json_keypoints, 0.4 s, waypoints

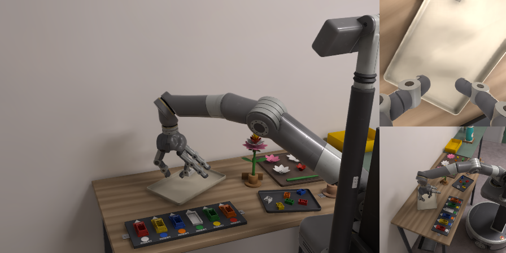R 527 514 86, 5 -8 -100, -40 -92 6, 34, tips 0 -30 176, 30 125 157, 0 28 178, -30 125 157. Camera -927 744 845, 91 -18 -36, -20 -98 0
{"arm": {"points": [520.7, 524.1, 205.1, 537.4, 538.7, 84.1, 516.0, 489.1, 87.2], "thumb": [0.0, -29.6, 175.8], "index": [30.3, 124.7, 157.0], "middle": [0.0, 27.8, 178.2], "ring": [-30.3, 125.0, 156.6]}}

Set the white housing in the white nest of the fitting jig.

{"arm": {"points": [655.2, 442.4, 177.2, 681.7, 447.2, 57.1, 646.5, 406.1, 59.9], "thumb": [0.0, -29.7, 175.8], "index": [30.3, 124.3, 157.2], "middle": [0.0, 27.4, 178.2], "ring": [-30.3, 124.9, 156.7]}}
